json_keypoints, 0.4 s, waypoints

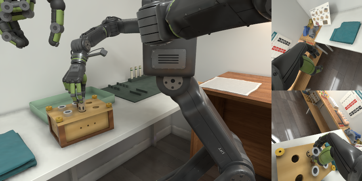R 362 93 921, -1 1 -100, -12 99 1, 27, tips 15 24 124, 24 66 125, 6 67 125, -10 43 56, -22 41 51. L 204 480 1177, 1 0 -100, -94 -34 -1, 34, tips 15 -22 125, 24 -71 125, 6 -71 125, -10 -40 66, -21 -39 59. Base. Camera -26 768 1192, 22 -92 -31, -97 -22 -3
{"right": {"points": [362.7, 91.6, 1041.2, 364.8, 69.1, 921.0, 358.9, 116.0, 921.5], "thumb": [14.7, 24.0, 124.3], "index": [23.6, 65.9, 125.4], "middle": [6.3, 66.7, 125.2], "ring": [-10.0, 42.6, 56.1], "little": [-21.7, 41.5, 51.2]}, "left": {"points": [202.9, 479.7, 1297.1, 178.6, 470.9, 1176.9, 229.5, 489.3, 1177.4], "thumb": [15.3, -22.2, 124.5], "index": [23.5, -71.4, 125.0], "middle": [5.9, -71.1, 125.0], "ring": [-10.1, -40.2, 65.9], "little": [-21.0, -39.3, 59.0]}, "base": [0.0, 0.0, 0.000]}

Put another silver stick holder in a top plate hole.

{"right": {"points": [362.6, 91.6, 1033.3, 363.9, 76.3, 913.2, 359.9, 108.9, 913.5], "thumb": [16.2, 36.5, 121.6], "index": [22.7, 59.5, 124.3], "middle": [6.2, 61.2, 123.3], "ring": [-10.1, 42.8, 55.7], "little": [-21.1, 40.6, 51.5]}, "left": {"points": [202.8, 479.4, 1297.3, 178.8, 470.7, 1177.0, 229.2, 488.9, 1177.6], "thumb": [15.9, -22.7, 124.8], "index": [23.5, -71.6, 125.0], "middle": [5.7, -71.4, 124.6], "ring": [-10.2, -40.4, 65.6], "little": [-21.3, -39.3, 58.7]}, "base": [-0.1, 0.0, 0.000]}
